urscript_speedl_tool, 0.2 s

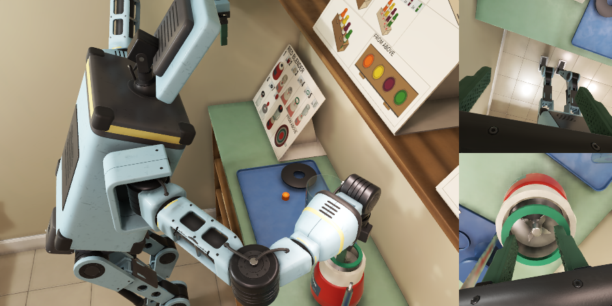R 282 919 679, 1 100 0, 56 -1 83, 48. L -44 637 1331, 0 100 0, 28 0 -96, 110. Base. Camera 1889, -1 65 76, 100 1 0

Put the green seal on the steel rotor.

speedl(in_tool([0.001, 0.002, 0.034, 0.00, 0.00, 0.00]), a=5) # right
rq_move(125) # right
speedl(in_tool([0.000, 0.000, 0.000, 0.00, 0.00, 0.00]), a=5) # left
rq_move(0) # left
set_base([0.000, 0.000, 0.00])
